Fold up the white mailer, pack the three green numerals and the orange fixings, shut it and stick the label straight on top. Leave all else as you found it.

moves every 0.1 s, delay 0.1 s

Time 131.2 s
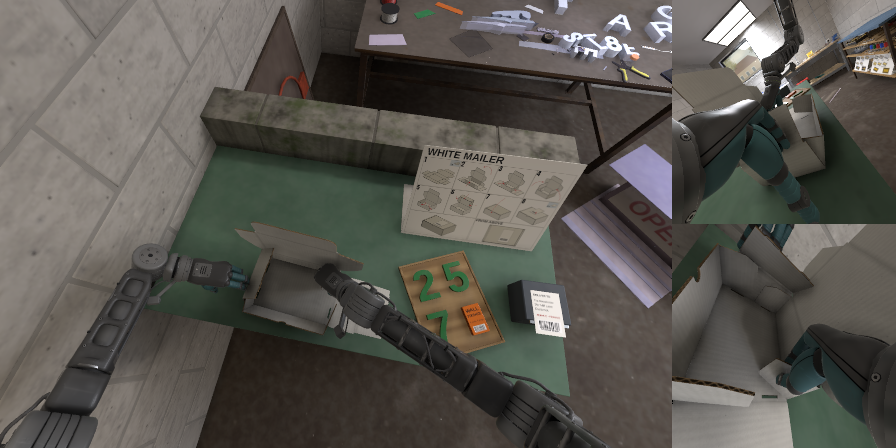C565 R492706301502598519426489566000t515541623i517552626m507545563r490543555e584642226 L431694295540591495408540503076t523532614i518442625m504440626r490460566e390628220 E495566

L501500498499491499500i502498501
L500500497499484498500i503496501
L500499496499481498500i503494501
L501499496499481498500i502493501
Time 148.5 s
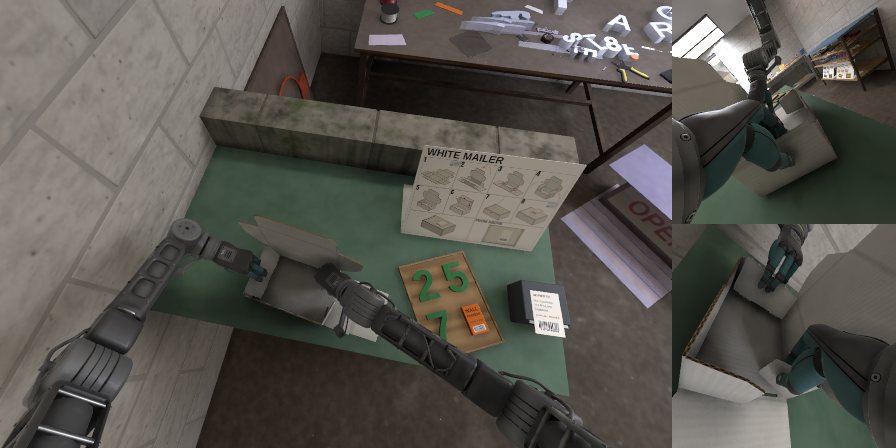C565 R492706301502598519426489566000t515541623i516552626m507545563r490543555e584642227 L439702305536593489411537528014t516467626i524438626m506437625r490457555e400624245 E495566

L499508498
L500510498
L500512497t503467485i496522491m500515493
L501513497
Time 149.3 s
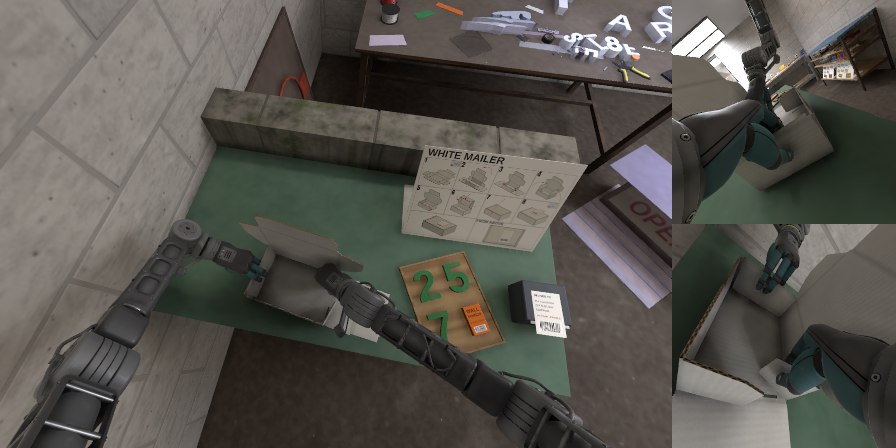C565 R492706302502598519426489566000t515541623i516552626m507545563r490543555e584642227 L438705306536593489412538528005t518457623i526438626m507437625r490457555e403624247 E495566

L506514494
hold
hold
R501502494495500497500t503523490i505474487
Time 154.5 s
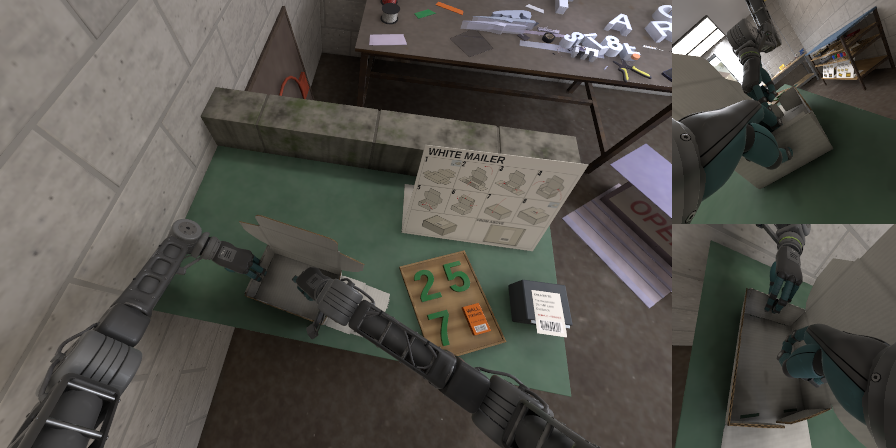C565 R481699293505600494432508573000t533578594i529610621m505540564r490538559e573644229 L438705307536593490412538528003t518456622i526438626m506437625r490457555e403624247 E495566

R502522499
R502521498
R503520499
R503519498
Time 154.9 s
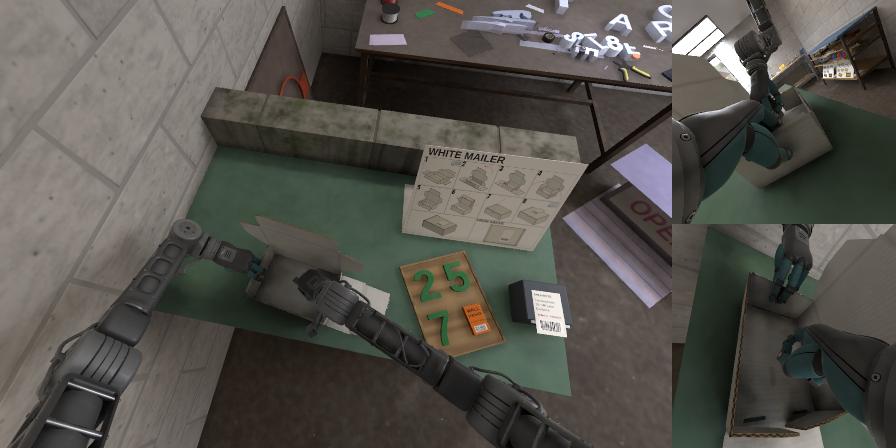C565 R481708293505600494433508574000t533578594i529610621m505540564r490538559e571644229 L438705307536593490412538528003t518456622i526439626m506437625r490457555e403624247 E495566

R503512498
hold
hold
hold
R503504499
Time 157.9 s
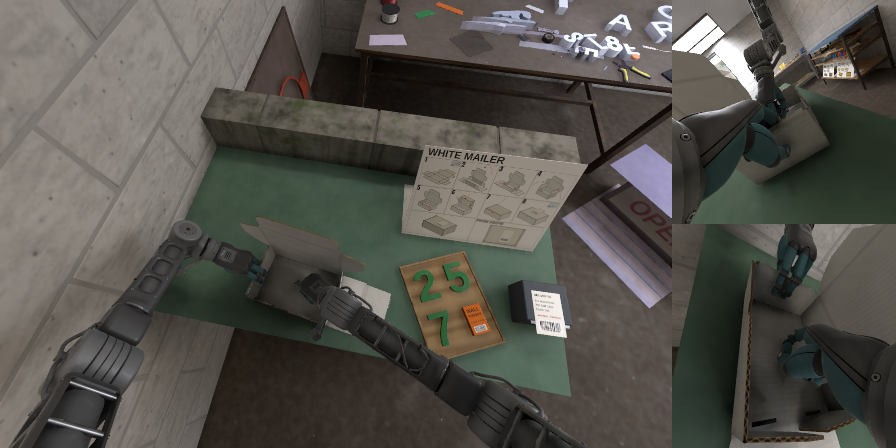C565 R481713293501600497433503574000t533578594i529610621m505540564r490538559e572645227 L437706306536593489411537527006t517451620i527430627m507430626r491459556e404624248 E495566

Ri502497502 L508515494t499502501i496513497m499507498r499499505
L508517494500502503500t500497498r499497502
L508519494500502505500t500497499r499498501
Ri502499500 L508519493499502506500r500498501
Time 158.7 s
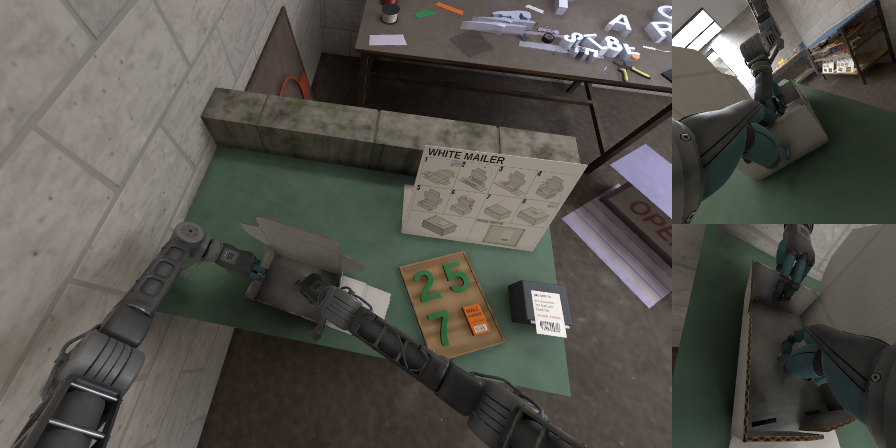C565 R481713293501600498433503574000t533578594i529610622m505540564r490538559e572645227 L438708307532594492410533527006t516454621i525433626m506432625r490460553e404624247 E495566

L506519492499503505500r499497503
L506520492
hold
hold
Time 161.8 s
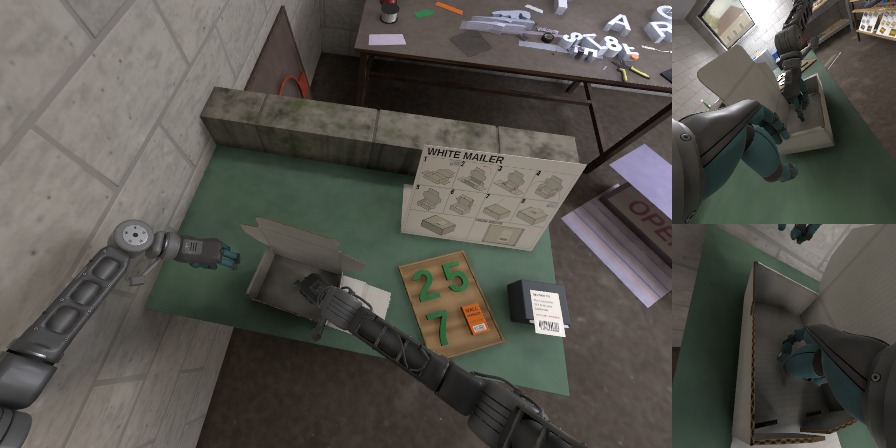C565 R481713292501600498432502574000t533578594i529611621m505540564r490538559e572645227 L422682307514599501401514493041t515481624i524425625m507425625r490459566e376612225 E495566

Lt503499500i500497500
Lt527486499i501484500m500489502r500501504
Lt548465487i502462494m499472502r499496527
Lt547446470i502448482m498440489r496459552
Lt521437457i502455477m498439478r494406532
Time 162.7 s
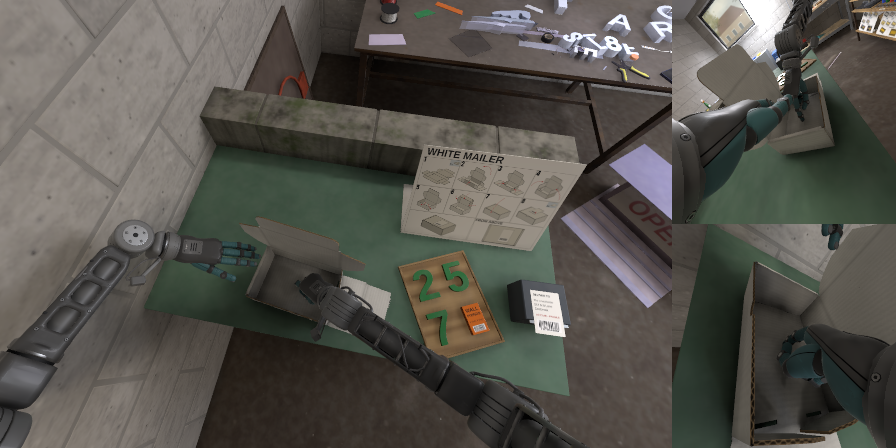C565 R481713292501600498432502574000t533578594i529610622m505540564r490538559e572645227 L422682307514599501401514493028t560399575i527358599m504353608r483359601e376612225 E495566

Ri500494502 Lt493510512i502517514m500568517r503548520
R503511497496500495500 Lt485516516i502520515m501602483r506590495
Lt477518513i501521513m501581447r506586455
Ri500494501 Lt481512506m501534443r503547443
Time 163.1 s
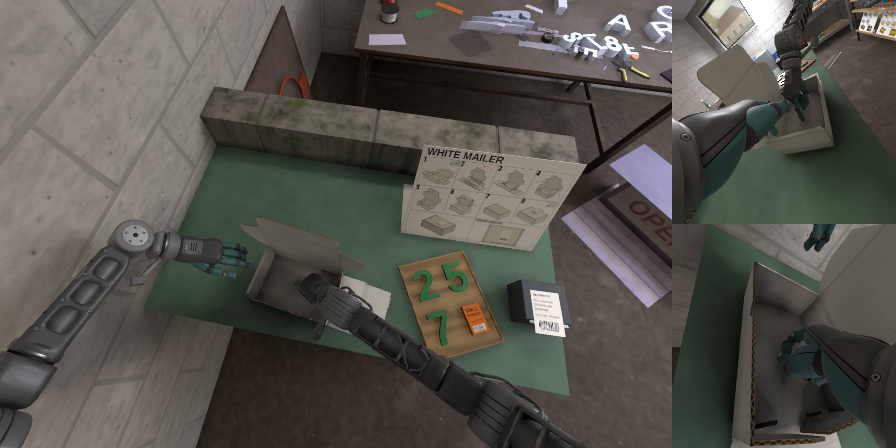C565 R481713292501600497432502574000t533578594i528610622m505540564r490538559e572645227 L422682307514599501401514493000t547411591i529378615m505445609r488438612e376612225 E495566

Li500508504
Ri500495501 Lt497503500i500504502r501500489
Lt500503501i500502501r500499494
Ri500494502 L495500502500497499500r500499495
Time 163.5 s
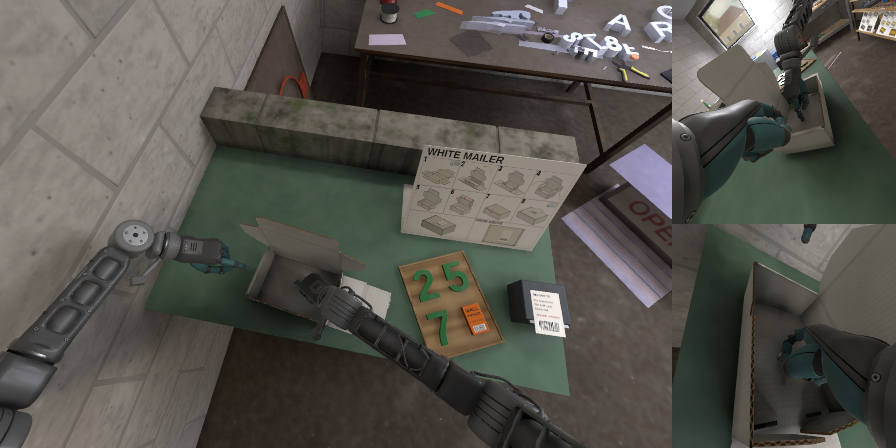C565 R481713292501600497432502574000t533578594i529610621m505540564r490538559e572645227 L422682307514599501401514493000t533420594i529390621m505460564r490463563e376612225 E495566

L486500510501491495500
R503511497i500493503 L478499517502486493500
L476500519502484492500
L478501521502483492500
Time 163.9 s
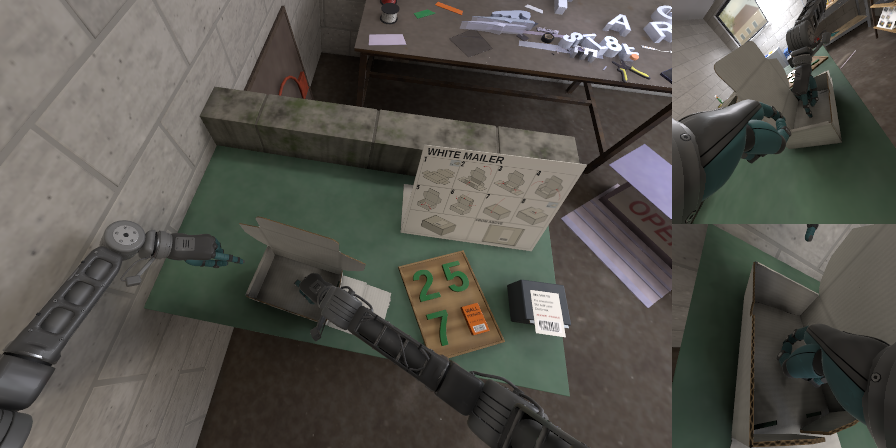C565 R481713292501600497432502574000t533578594i529610621m505540564r490538559e572645227 L417682312520598505404521480000t533422595i529390622m505460564r490462559e377613224 E495566

L482502523502483492500
L489503525503484492500
Ri500494502 L496504527504484493500
L505506529504484493500
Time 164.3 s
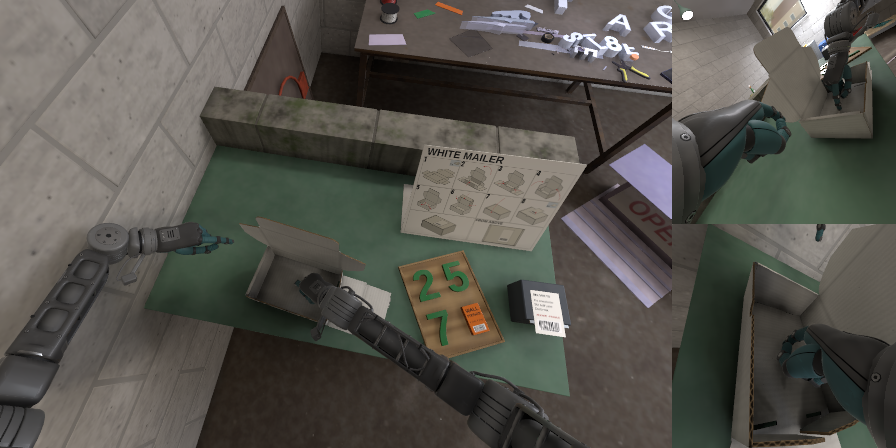C565 R481713293501600497432502574000t533578594i529609621m505540564r490538559e572645227 L411683323530594514415533459000t533422595i529390622m505460564r490462559e381617226 E495566

L515507530504483493500
L526506519504486495500
Ri500495502 L536504496e502507484
L531501479501498500500e493501476
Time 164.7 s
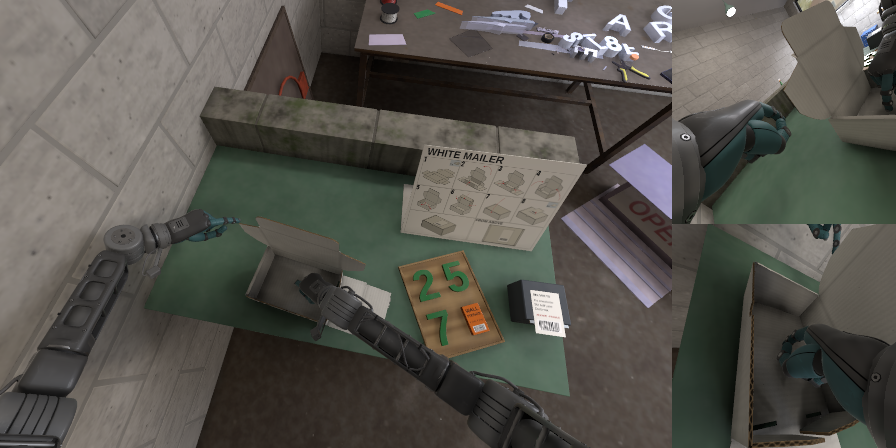C565 R481713293501600497432502574000t533578594i529609621m505540564r490538559e572645227 L419685333533591525428542445000t533422595i529390622m505460564r490462559e385622225 E495566

L512500473e489497475
L496501473e489496476
L495502472500502499500i502499499e490495478
L499503472500503500500
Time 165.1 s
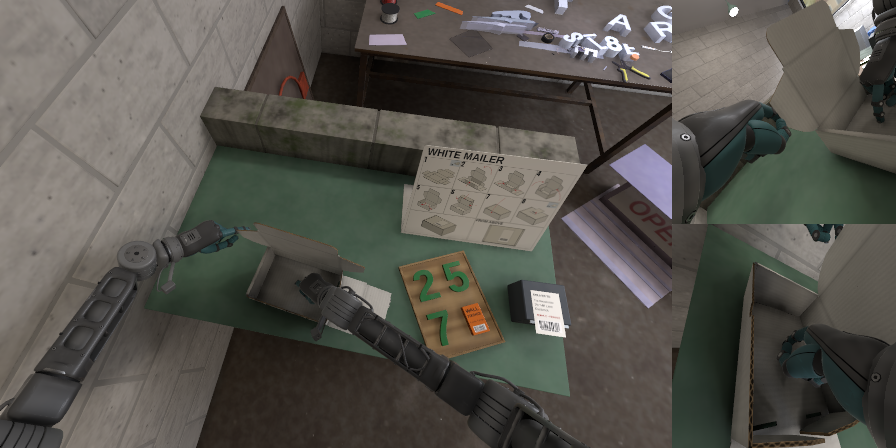C565 R481713293500600497432502574000t533578594i529609622m505540564r490538559e572645227 L423685323533591526429542444000t533422595i527391622m505460564r490462559e381621215 E495566

L504503474500505500500i503498499
L509503477500506500500
L514503480500506500500i503498499
Ri500495501 L519503483500505500500
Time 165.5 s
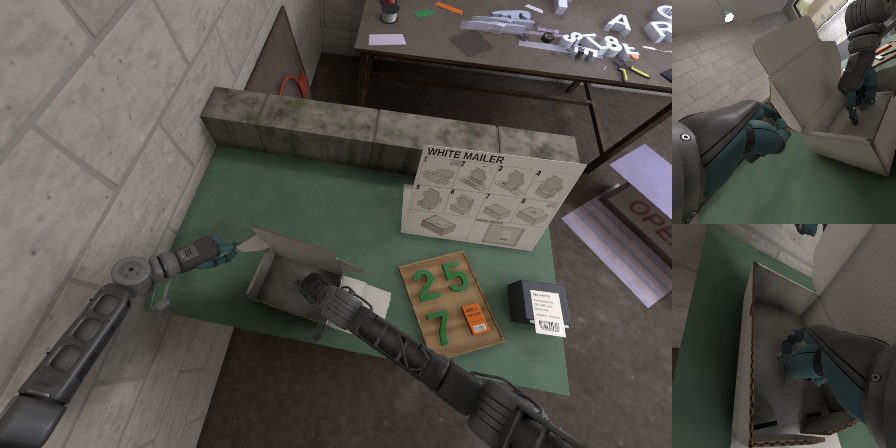C565 R481713293500600497432502574000t533578594i529609622m505540564r490538559e572645227 L425686313535591524425542448000t533422595i528390621m505460564r490462559e379620209 E495566

L523505487500504500500
R504511496i501496501 L527506492500502500500
Ri501495502 L529505496500499500500
Ri501495502 L529504500500496500500e504503501
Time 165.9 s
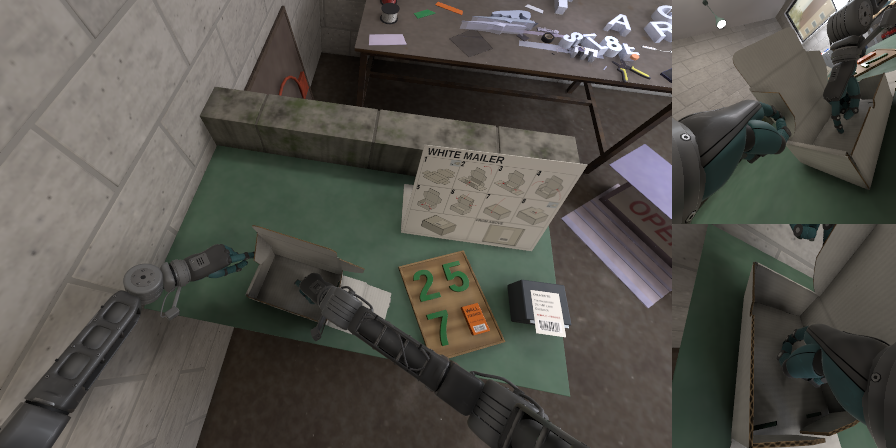C565 R481713292501600497432502574000t533578594i529610621m505540564r490538559e572645227 L434688309536591523424542451000t533422595i529390621m505460564r490462559e381621208 E495566

L527503503500493500500
L523502505500491500500
Ri500494503 L518502504500492500500i501499500
L511501503500493500500
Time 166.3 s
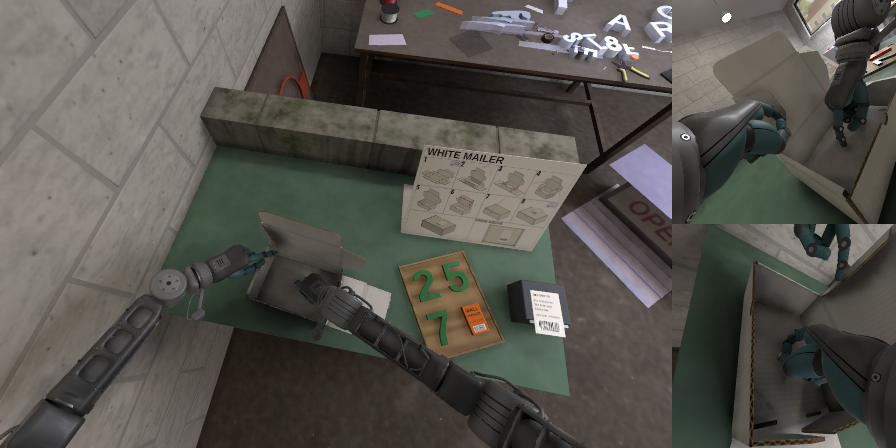C565 R481713292501600497432503574000t533578594i529610621m505540564r490538559e572645227 L445689310533591526429542443000t533422595i530390621m505460564r490462559e382623208 E495566

L506500502
L502500501501497501500i500498499
Ri500495502 Li499498499
L500500500500500500500
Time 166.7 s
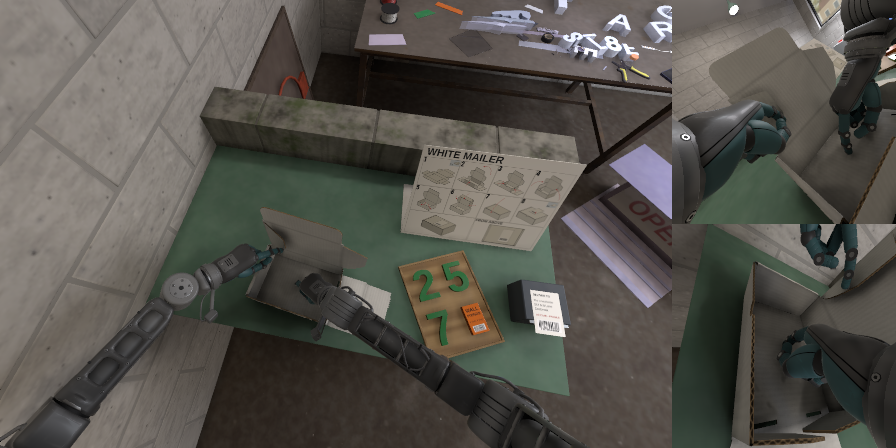C565 R481713292501600497432502574000t533578594i529610622m505540564r490538559e572645227 L447689311531591529433542439000t533422595i530391622m505460564r490462559e382622208 E495566

Ri500494502
hold
L498499496499501502500i499497499
Ri500495501 L497496488496505505500
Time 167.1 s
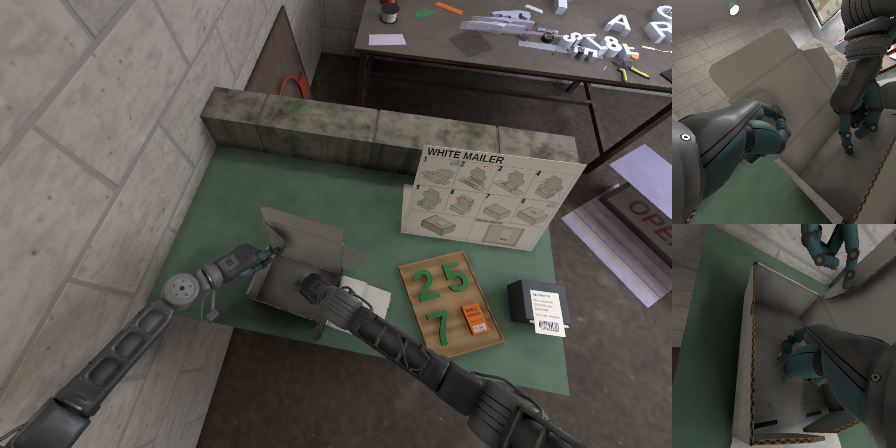C565 R481713292501600497432502574000t533578594i529610622m505540564r490538559e572645227 L447689311532591528432543440000t533422595i530391621m505460564r490462559e382623209 E495566

L495494482494509507500
Ri500494502 L493494479493510508500i500499500
L493495478494510508500
L492495478494510509500i500502501
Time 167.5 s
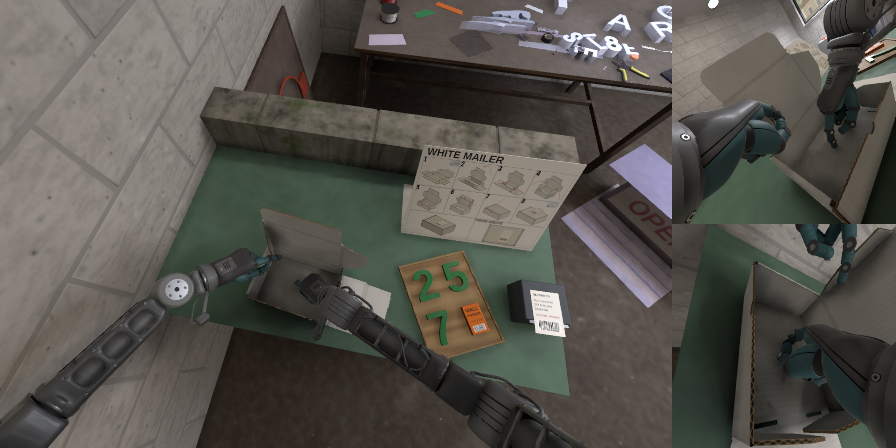C565 R481713292501600497432503574000t533578594i529611621m505540564r490538559e572645227 L445687304525595518422530445000t533422595i529388621m505460564r490462559e374614210 E495566

L494496482495508507500
Ri500493502 L496498490497504504500
hold
hold
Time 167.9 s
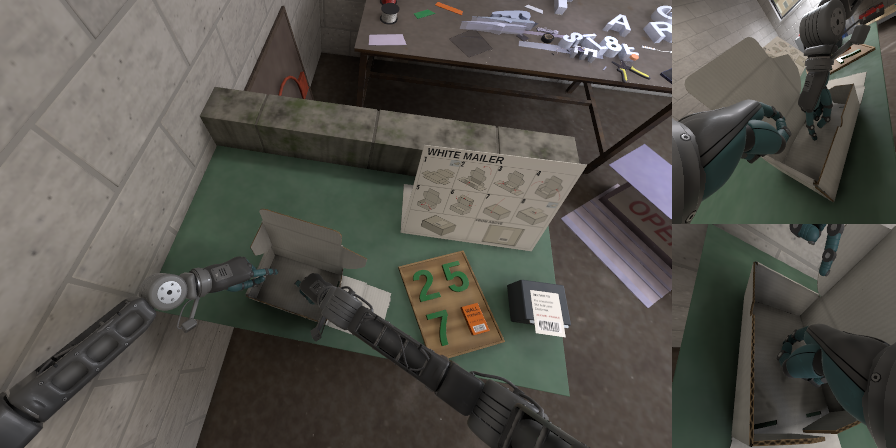C565 R481713292501600497432502574000t533578594i529610621m505540564r490538559e572645227 L443686297518598511415521451000t533422595i529390622m505460564r490462559e372610211 E495566

Ri500493503
hold
hold
L500500500
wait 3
R503496497496499494500 L504500498498506504500
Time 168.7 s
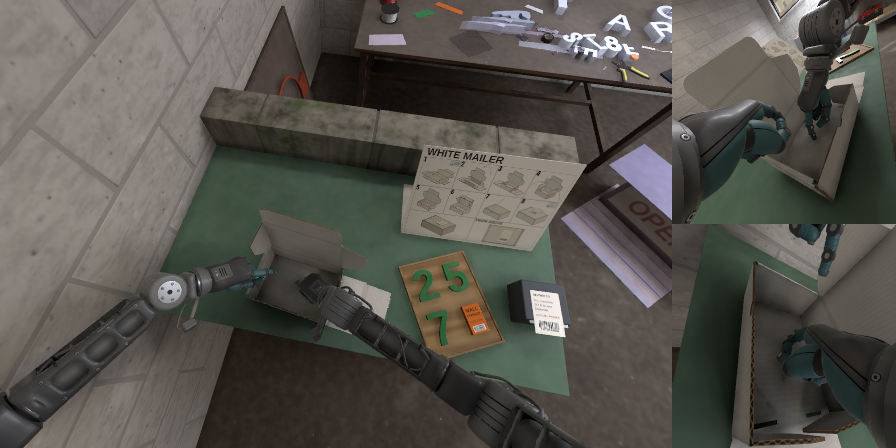C565 R481713292501600497432502574000t533578594i529610621m505540564r490538559e572645227 L443686298518598511415521451000t533422595i529390622m505460564r490462559e372610211 E495566

R503481498i500493502 L508500496496512508500
R502467501496499495500 L511501497496515510500
R502463502497499496500i500503499 L512503498496514510500
R505465500498498497500i500506498 L511511501496513510500
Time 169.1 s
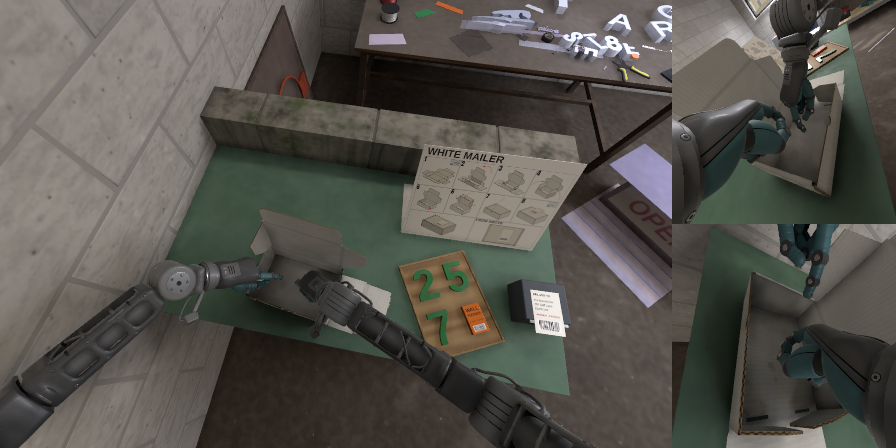C565 R482704292506600494432509573000t533578594i529603623m505540564r490538559e573644228 L445686296508600504407509465000t533422595i529390622m505460564r490462559e373611216 E495566

R510469498 L512519504496511509500
R517473497500498500500i500503499 L512530508498509506500
R522476494501497500500 L511536510499507505500
R526479491501497501500 L508538508499505503500
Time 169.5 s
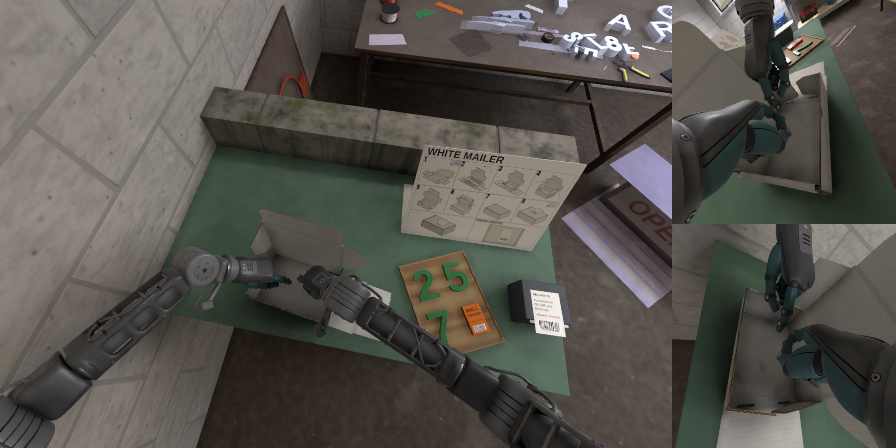C565 R488691291507600493430510571000t533578594i529610621m505540564r490538559e577643229 L450696298498600499402498479000t533422595i529390622m505460564r490462559e380617225 E495566

R530482491501497502500 L506534507499503502500
R532483491502497502500 L503529503
R530484491502497502500 L502523501501500501500e509506505
R519490494 L500514500
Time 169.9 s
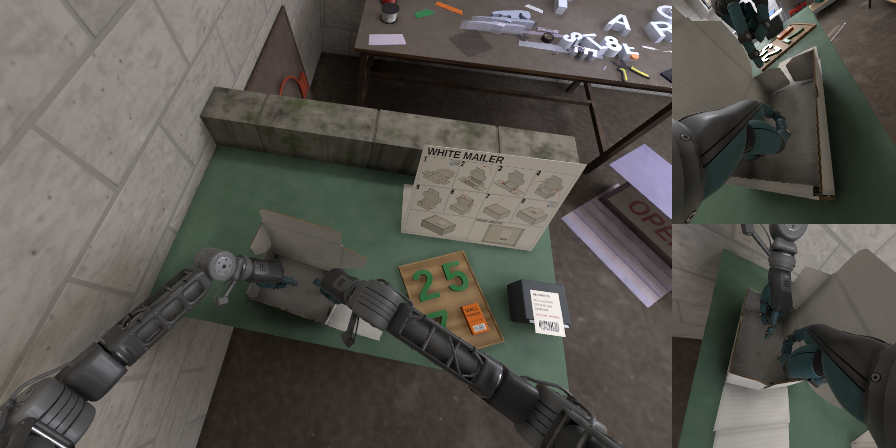C565 R500683287505600497427506568000t533578594i529610621m505540564r490538559e591640225 L452709301495600498402495483000t533422595i529390622m505460564r490462559e389624230 E495566

L499505501
hold
R499500500
L501501500
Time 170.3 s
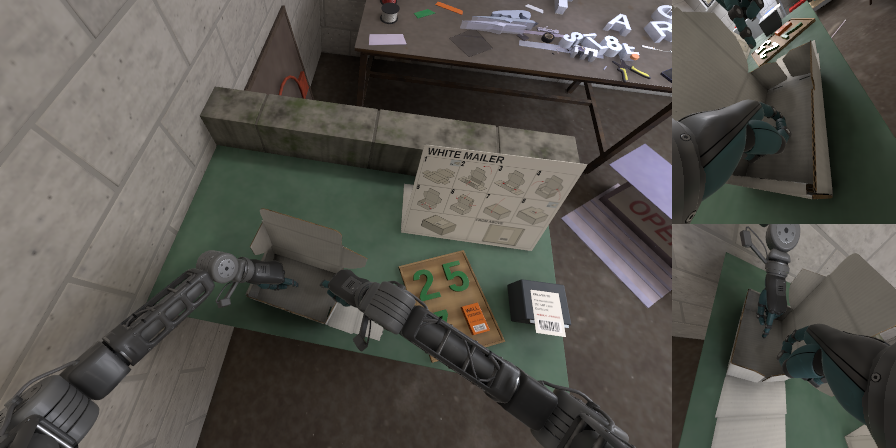C565 R503682286505600497426505567000t533578594i529610621m505540564r490538559e596638224 L451711301495600499402495483000t533422595i529390622m505460564r490462559e390624230 E495566

L501506500
L500511500
L499513499
L498513499
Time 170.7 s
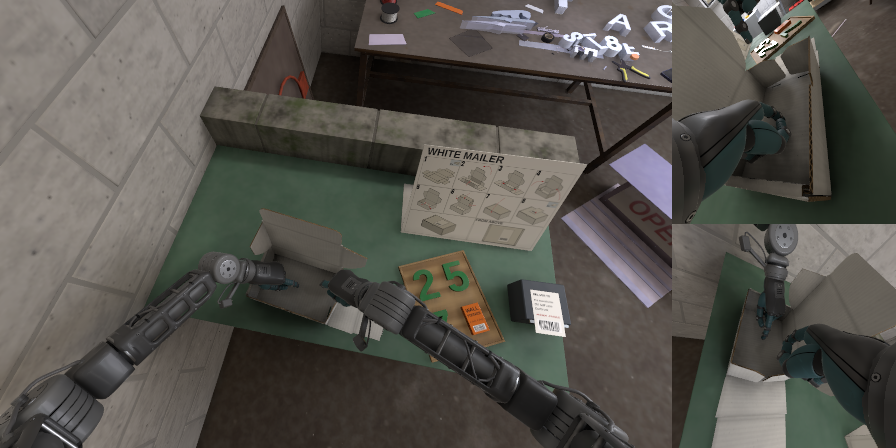C565 R503682286505600497426505567000t533578594i529610621m505540564r490538559e596638224 L452714301496600499402496483000t533422595i530389621m505460564r490462559e391625231 E495566

L497513498
L498511497
L499509496
L499509496i497505502
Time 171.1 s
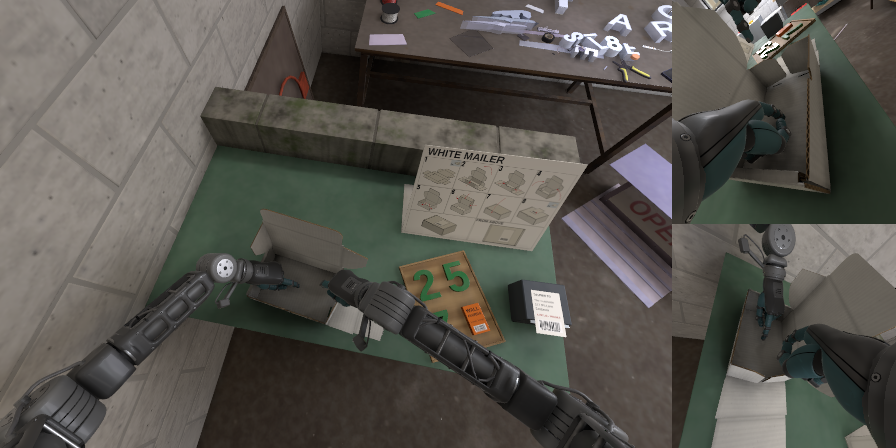C565 R503682286505600497426505567000t533578594i529610621m505540564r490538559e596638224 L451715301499600499401498483000t533422595i531386619m505460564r490462559e392626230 E495566

Li496506502
Li496507503
hold
Li496508503
Li496509503
Rt500493508i498499501 Li496510504
Rt497473523i493498501m500501503r500501501 Li496511504
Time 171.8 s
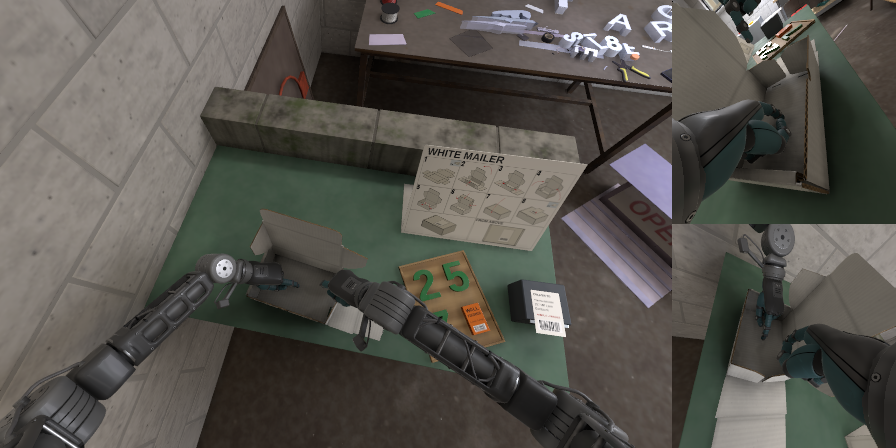C565 R503682286505600497426505567000t533577596i528610622m505540564r490538559e596638224 L451715301499600499401499483000t533422595i530386619m505460564r490462559e392626230 E495566

Rt490439531i490497502m501502507r500501504 Li496512505
Rt485426520i491497502m501501507r500501505 Li496510504
Rt486441505i493497501m501501506r500501505 Li496511504
Rt491466496m500502504r500502504 Li496512504
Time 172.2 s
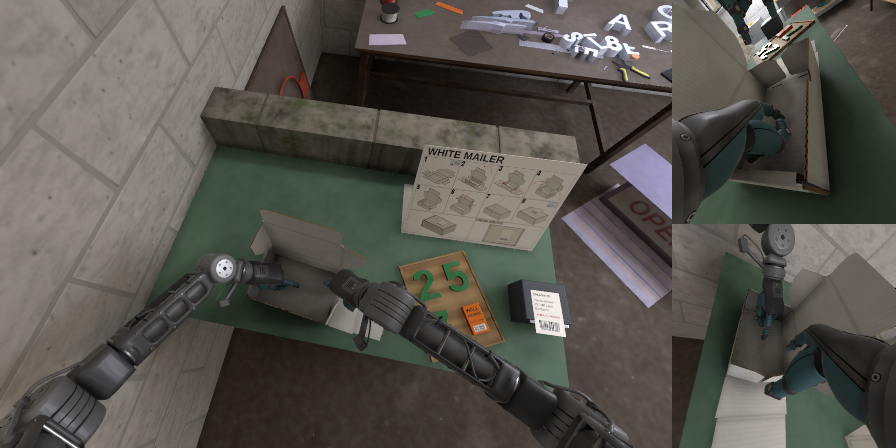C565 R503682286505600497426505567049t521510627i518607623m506542571r490539563e596638224 L451715301499600499401499483000t533422595i530387620m505460564r490462559e392626230 E495566

Li496513505
Li496513505
L497510498i496514505
hold
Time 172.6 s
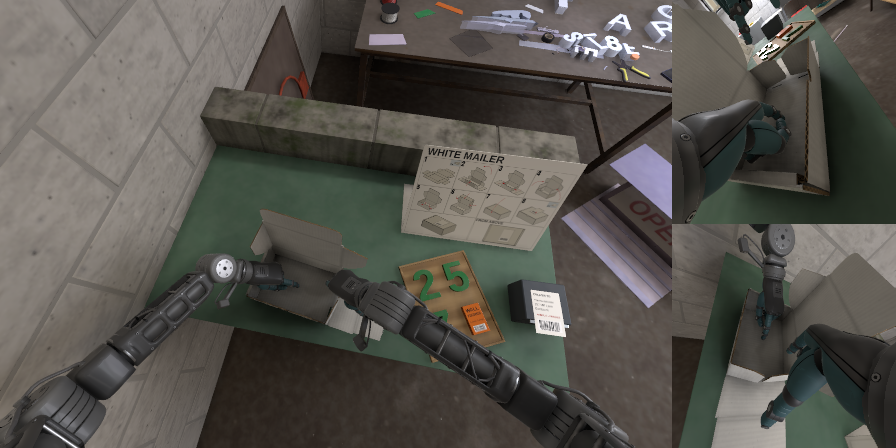C565 R503682286505600497426505567071t515488623i515604624m506544574r490540566e596638224 L451714301499600499401499483000t533422595i530387620m505460564r490462559e392626230 E495566

L497511497
Rt500502501i500499501 L497512497i495515505
R506503500501500502500t500515501i500488501
R514507501504501505500t500512501
R521511501506501507500t500511500i500488495
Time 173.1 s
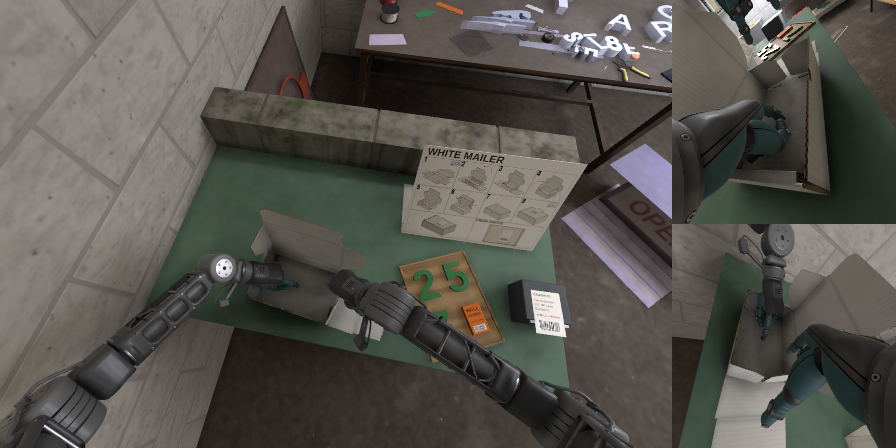C565 R504683287503600498426503567057t515497625i515595626m506544574r490540567e599637222 L451715301500600499401500483000t533422595i530387620m505460564r490462559e392626230 E495566

R522511501506501508500t500507495i500488487 Li494516505
R523511501506501507500t500510488i501488483 Li494516505
R522512499505501506500t500511483i501490488 Li494517505
R522514498504501505500t501510487i501497495
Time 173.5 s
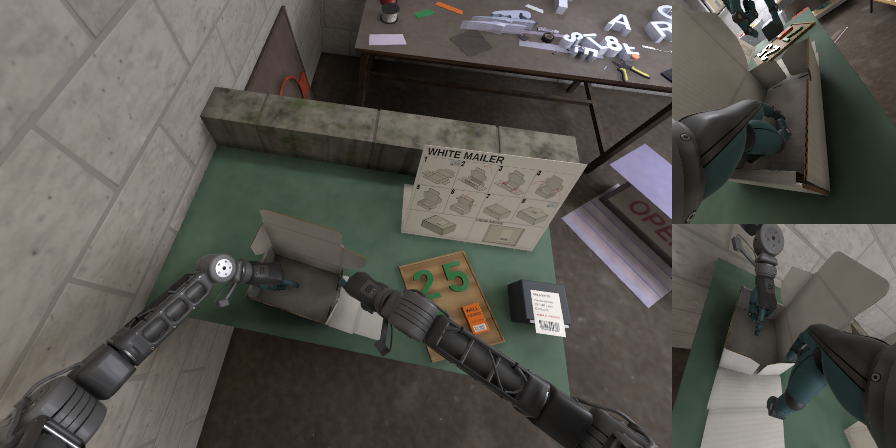C565 R513687288493599507427490568036t516511616i516578610m506544574r490540567e609631215 L451715301500600499401500483000t533422595i529388621m505460564r490462559e392626230 E495566

R522515497504501504500t500505493i500497499 Li495518505
R522516496503501503500t500503498
R522517494t500502499r500500499 Li494519504
R522518494t501507499i501494498m500500498r500500498
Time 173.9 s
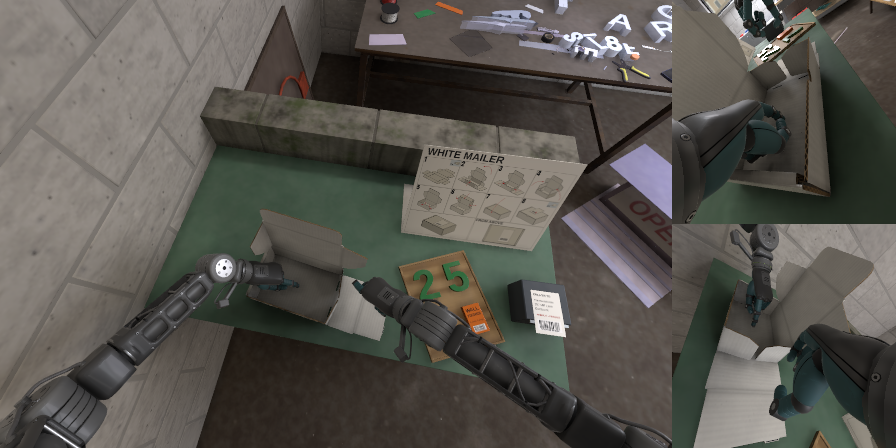C565 R521693286487598512429483568026t516518606i516574608m506544574r490540566e615626211 L451715301501600499401501483000t533422595i529389621m505460564r490462559e392626230 E495566

R521518493t500502499i500497499m500500499r500500499
R518517493t500499500i500501500m500500501r500500501 Li494519505
R515516495m500500501
R513515496t500499501 Li495520505
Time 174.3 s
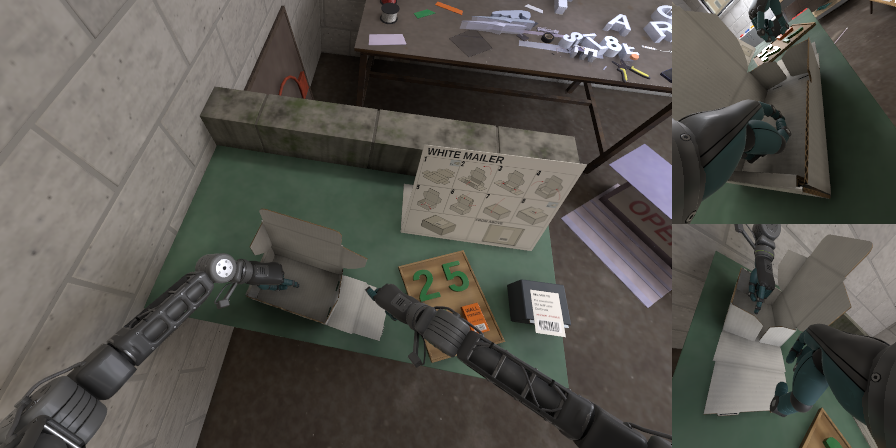C565 R530701284487598512429483568023t516520606i517572607m506544574r490540566e619623209 L452715301501600499401501484000t533422595i529389620m505460564r490462559e392626230 E495566

R510514496i500501501
R506512497
R503510498
R501509499 Li494521505
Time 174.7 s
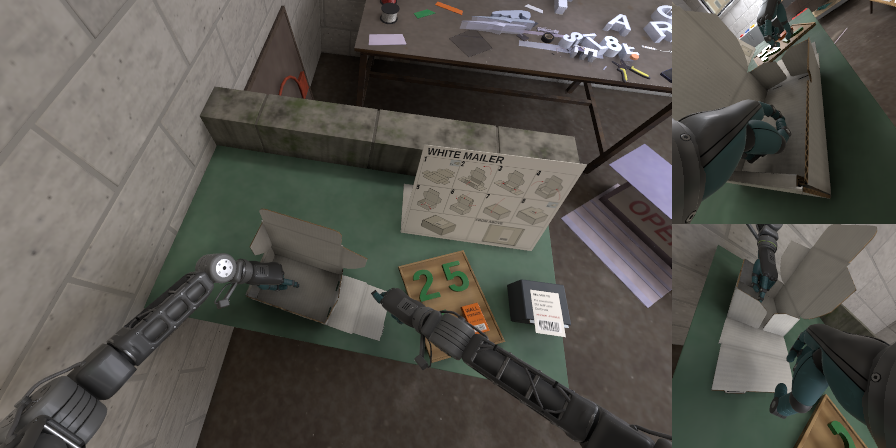C565 R533706283488599512429483568024t516520607i517574608m506544574r490540566e619623209 L452715301501600499401501484000t533422595i529389620m505460564r490462559e392626230 E495566

R500509500 Li494521506
R500509500 Li494522506
R500509500
R500508499
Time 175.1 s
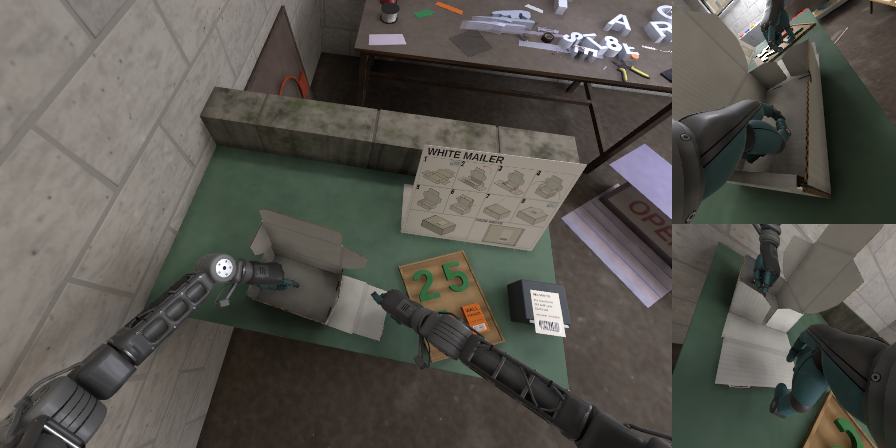C565 R533709283487598512429483568024t516520607i517574608m506544574r490540566e618624209 L452714301501600499401501484000t533422595i529389621m505460564r490462559e392626230 E495566

R500508500
R499506500
R499503500
hold
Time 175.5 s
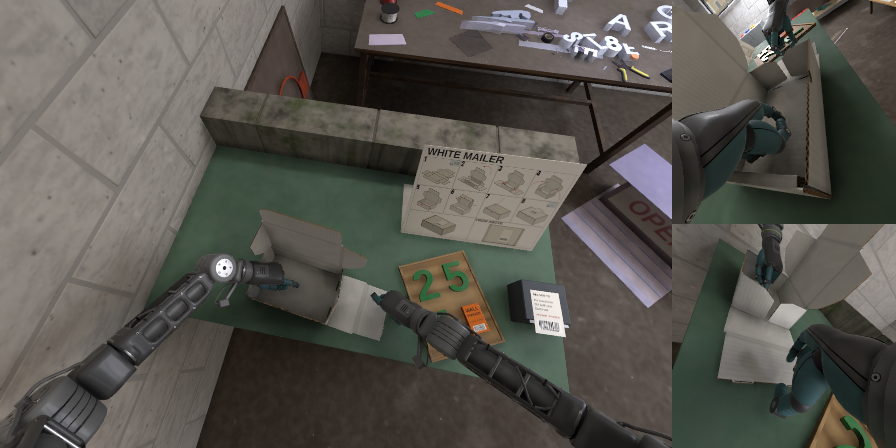C565 R533713283487599512429483568024t516520607i517574608m506544574r490540566e617625210 L452714301501600499401501484000t533422595i529390621m505460564r490462559e392626230 E495566

Li495521505
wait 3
R499500500
R498500500
hold
hold
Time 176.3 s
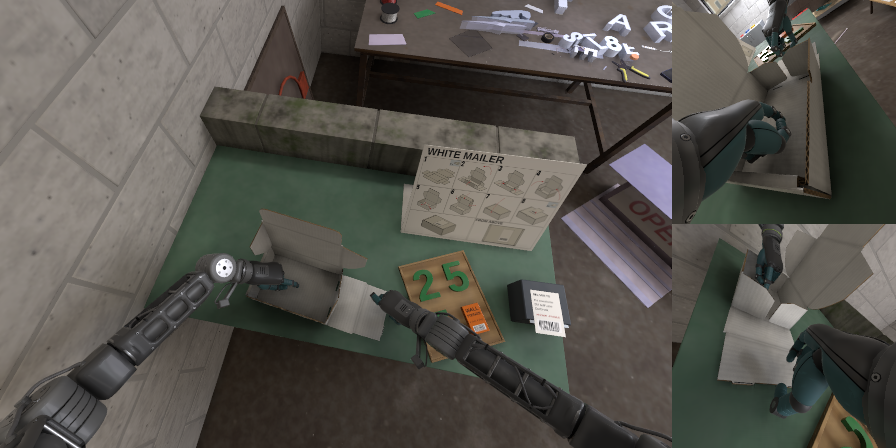C565 R533713283488599512429483568024t516520607i517574608m506544574r490540566e616626210 L452714301501600499401501483000t533422595i529390621m505460564r490462559e392626230 E495566

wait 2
R500502500
R500505500
R500506499
R500505499
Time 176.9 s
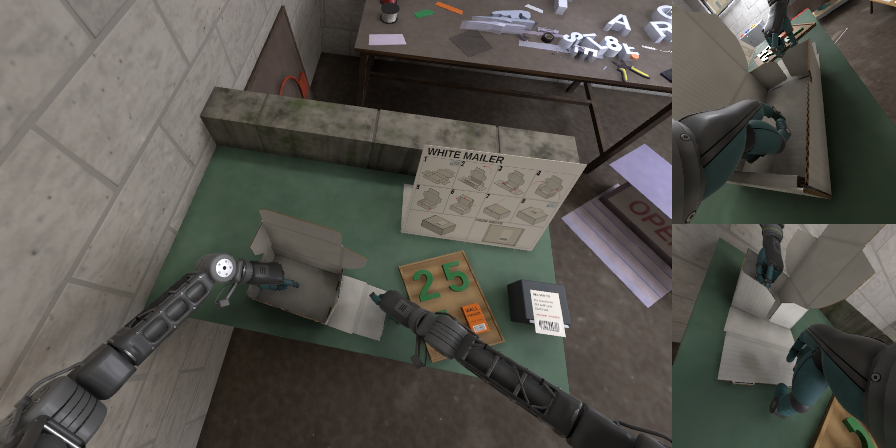C565 R532714283488599512429483568024t516520607i517574608m506544574r490540566e616626210 L452714301501600499401501483000t533422595i529390621m505460564r490462559e392626230 E495566

R500505499 Li494522504
R500506499
R500506499
R499505499
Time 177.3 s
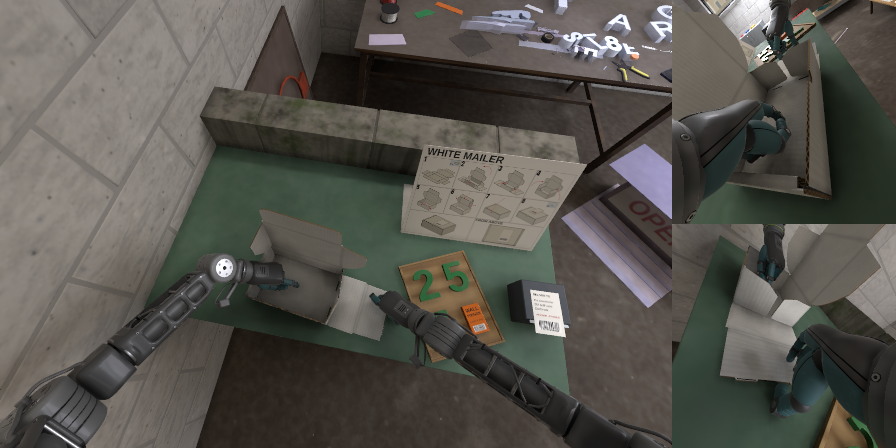C565 R533716283488599512429483568024t516520607i517574608m506544574r490540566e615627210 L452714301501600499401501483000t533422595i529391621m505460564r490462559e392626230 E495566

R500500499
Li494522505
R499500500
hold
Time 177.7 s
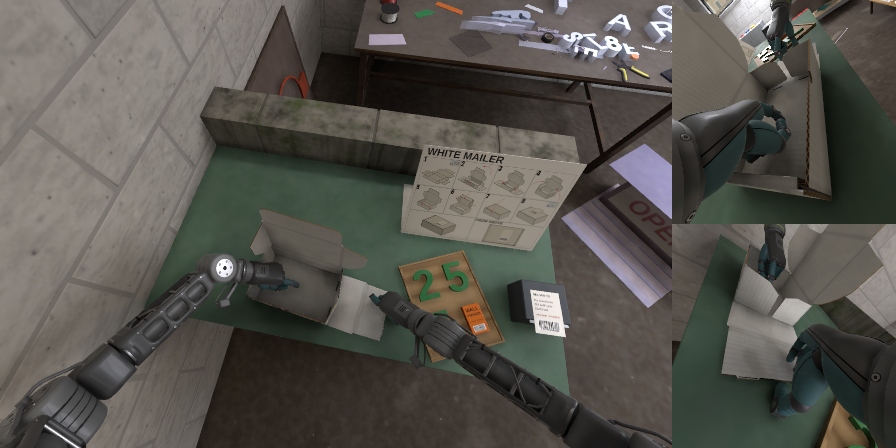C565 R533716283488599512429483568024t516520607i517574608m506544574r490540566e615627210 L452714301501600499401501483000t533422595i529391621m505460564r490462559e392626230 E495566

Li494521505
hold
hold
R497500500
R494501501
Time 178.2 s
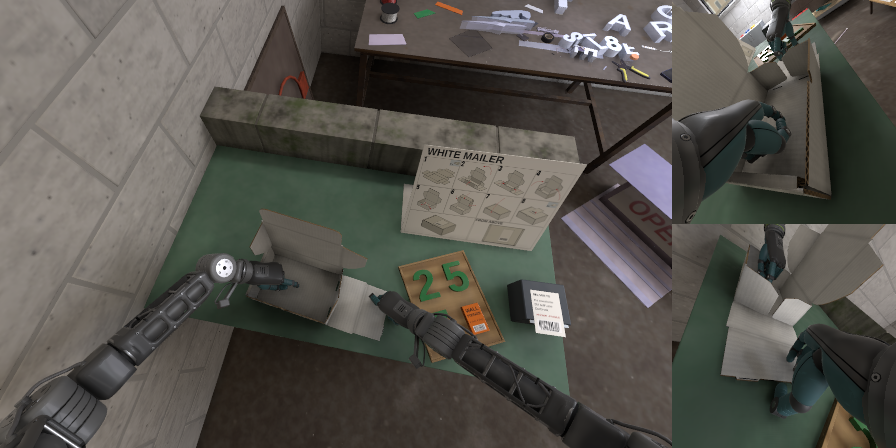C565 R532716283488599512429483568024t516520607i517574608m506544574r490540566e615627210 L452714301501600499401501484000t533422595i529390621m505460564r490462559e392626230 E495566

R492501502
R492501503 Li495521505
R491501503
hold
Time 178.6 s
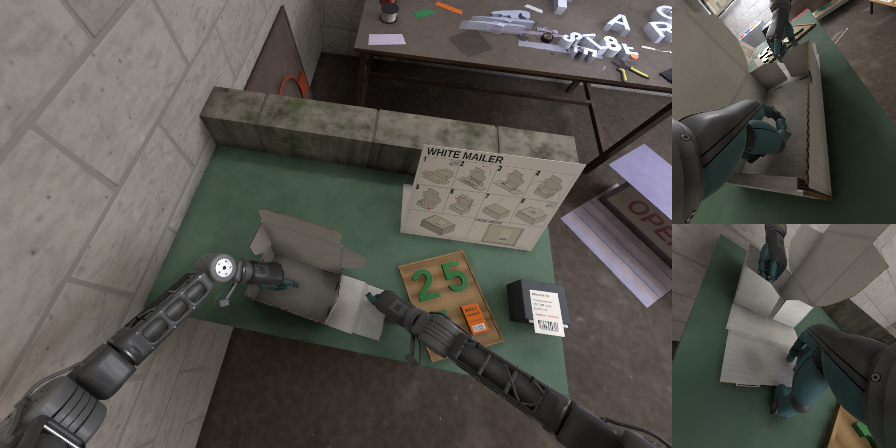C565 R530716284489599511429484568026t515518607i517574608m506544574r490540566e613628211 L452714301501600499401501483000t533422595i528392622m505460564r490462559e392626230 E495566

R494501502
R497501500t502502499 L494513496
Rt503503499 Li496518504
Li496517504
Rt503503499
Li496516504
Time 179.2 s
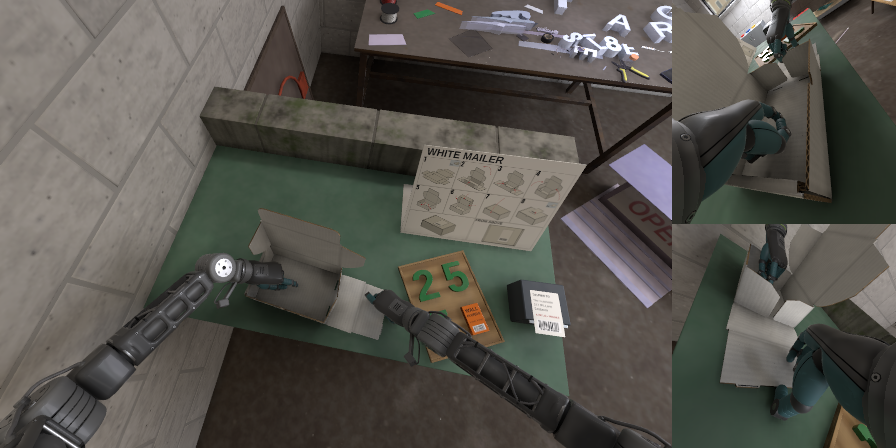C565 R530716284488599512429484568025t515519606i517574608m506544574r490540566e613629211 L452714301501600499401501483000t533422595i528392622m505460564r490462559e391626230 E495566

hold
R496499500t504503499
R496497500501501502500t504504499 L495512496i497515504
R496495500
R495494499
R494492500 Li497514504
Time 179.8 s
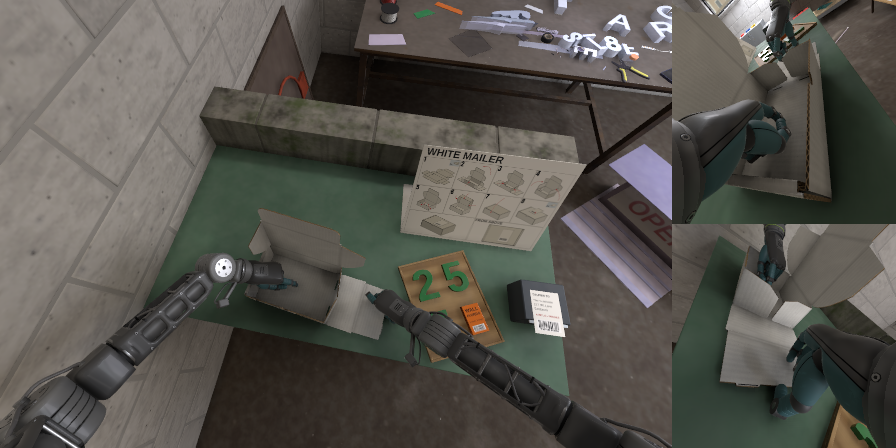C565 R530715284487598512429482568025t516519607i517574608m506544574r490540566e613628210 L452714301501600499401501483000t533422595i528392622m505460564r490462559e391626230 E495566

R493489500
R492486501
R490485502499500501500 Li497514503
R488484503498500499500t504505499
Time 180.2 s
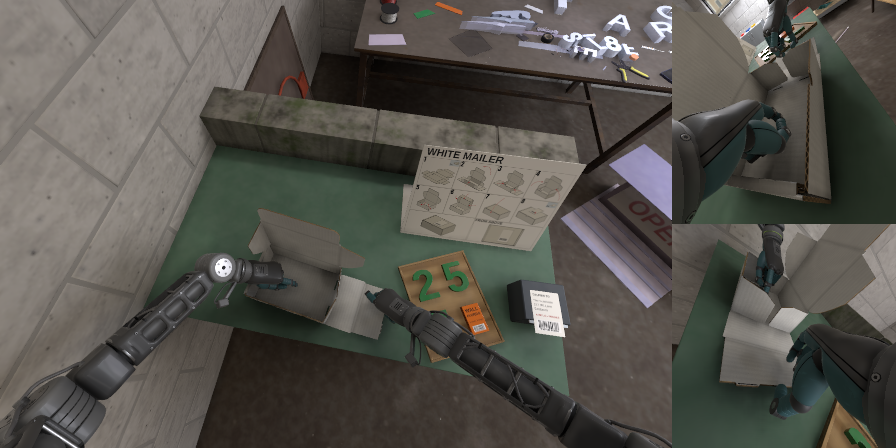C565 R529710284487598512429483568025t516519606i517574608m506544574r490540566e614627210 L451714301501600500402500483000t533422595i527393623m505460564r490462559e391626230 E495566

R487483504497501497500 Li498513503
R483484505496501496500t504505499 Li498510503
R481486505496501496500t503505499 Li498509502
R478489506496500496500t503505499
